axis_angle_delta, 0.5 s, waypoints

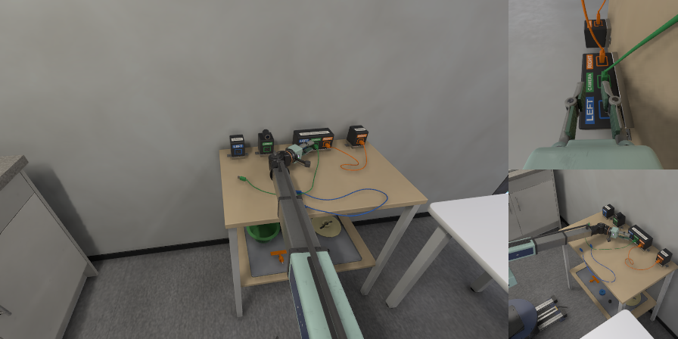R 1008 -282 70, 49 -87 0, 0 0 -100, 27. Base. Camera 41 156 709, 78 -13 -61, -16 -99 0

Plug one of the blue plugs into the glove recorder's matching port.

position: -7.4 2.8 4.0; rotation: 0.55 0.65 -0.53 23.3
base: 0.0 0.0 0.0
